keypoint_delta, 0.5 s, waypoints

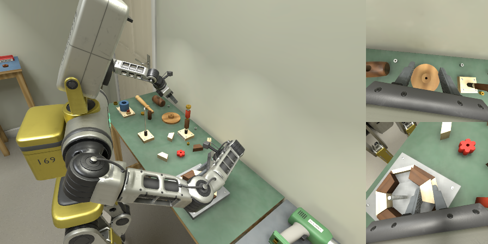R 123 736 631, -56 82 10, 16 0 99, 27. L -17 645 1115, 54 79 29, 47 0 -88, 58. Base. Camera 780, 4 59 81, 100 -7 0

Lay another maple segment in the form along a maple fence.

R501500500496500485501500515 L500499500500501500500502500 B500500500
